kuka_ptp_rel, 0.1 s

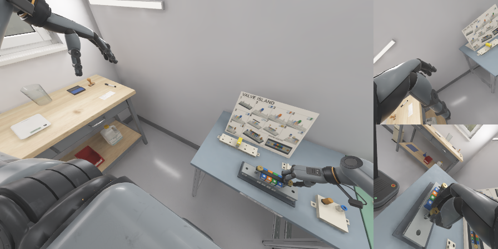R joints 40 65 -53 86 112 -63 -77, 534 -280 107, 0 0 -100, 1 100 0, 16, tips 14 30 123, 25 62 124, 6 64 124, -14 43 57. L joints -40 76 85 120 101 -98 11, 328 508 553, 0 0 -100, -100 0 0, 96, tips 17 13 122, 29 -106 123, 6 -107 125, -18 -107 121. Torso joints 815. Base. Camera 117 40 720, 58 35 -73, 51 -86 0

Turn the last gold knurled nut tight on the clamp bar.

R: PTP_REL {A1 -0.50, A2 0.87, A3 -0.34, A4 1.32, A5 -0.48, A6 2.61, A7 3.05}
R: GRIP(1.1)
L: PTP_REL {A1 0.01, A2 0.06, A3 0.01, A4 -0.01, A5 0.01, A6 -0.01, A7 0.04}
